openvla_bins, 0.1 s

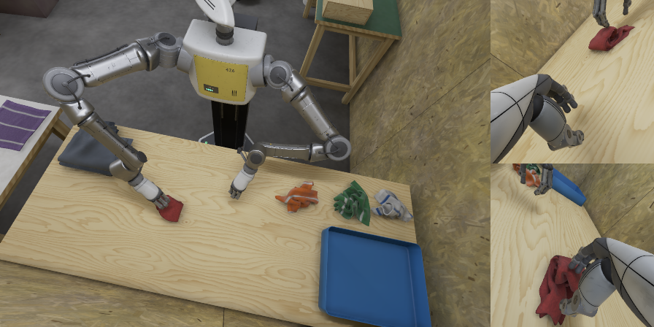R -399 161 1084, 1 48 88, 79 54 -30, 60, tips 12 13 134, 24 89 135, 6 89 135, -11 89 131. L -38 121 1125, -8 42 90, 55 -74 39, 43, tips 14 -21 134, 25 -80 135, 6 -81 135, -11 -81 131. Base. Camera 1150, 8 -42 -90

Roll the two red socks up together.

130 129 126 132 120 129 147 128 128 128 128 128 128 128 128 128 128 128 128 128 128 128 128 128 128 106 128 128 128 128 128 128 128 128 128 128 128 128 128 128 128
